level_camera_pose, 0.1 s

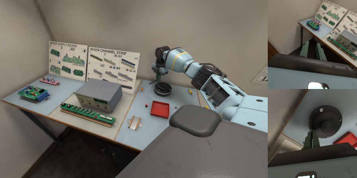R 181 447 640, 1 100 -1, 59 -1 -81, 4. L -565 271 43, -29 41 86, 95 0 31, 25. Base. Head -40 40. Camera 533, 0 64 77, 100 0 0
R545612410501600499559499419004 L359568261471541586595500531025 B500500500 E500500

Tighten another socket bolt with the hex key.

R545612410501600499589499455000 E501500
